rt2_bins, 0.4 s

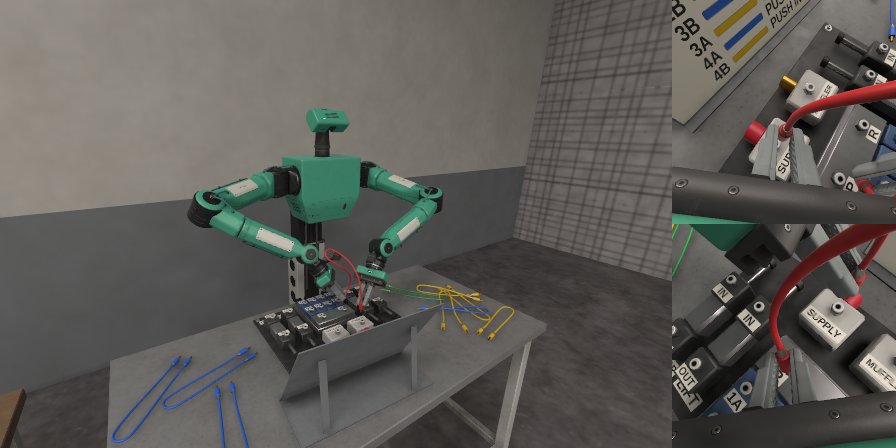R 489 -179 112, 36 51 -78, 81 -58 -1, 13. L 590 -163 130, 25 -58 -78, -92 -40 0, 13. Base. Camera 1347 -788 706, -79 53 -29, 56 83 1

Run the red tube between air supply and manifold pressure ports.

0 128 128 128 128 128 128 255 128 128 120 128 128 128 255 128 128 128
